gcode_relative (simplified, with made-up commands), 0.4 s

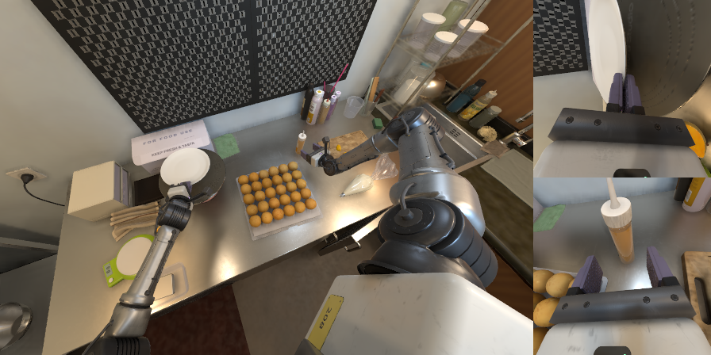R 379 -637 912, 89 -32 -32, -34 -94 0, 70. L 639 -105 1022, 68 -56 -47, -36 30 -88, 5. Base. Head -52 61. Camera 200 -52 1641, 30 -39 -87, -79 -61 0

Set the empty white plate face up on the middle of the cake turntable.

T2 G91 G1 X-2.0 Y-2.2 Z-16.3 A0.0 B0.0 C0.0 S0.3
